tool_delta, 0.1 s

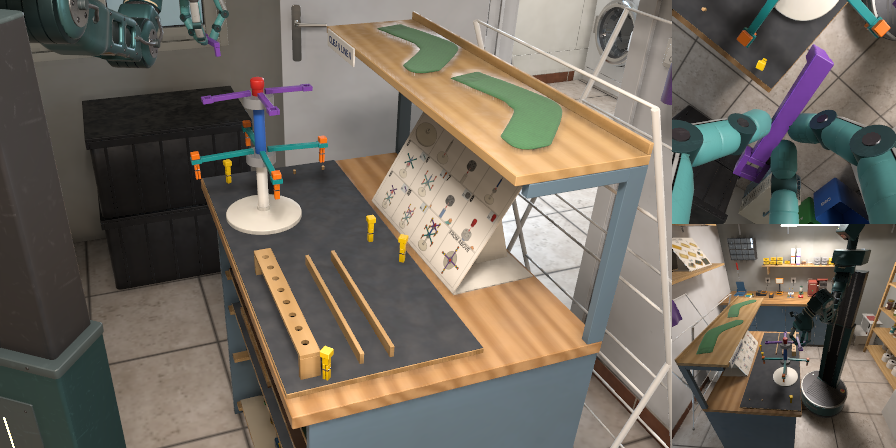R -289 420 1530, 8 100 3, -87 8 -48, 12, tips 0 -19 152, 10 6 151, -11 6 152. Base. Camera 834, 0 51 86, 100 -1 0

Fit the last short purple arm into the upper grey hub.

R501501499500500500488t500506497i498496498m500496500 B500500450
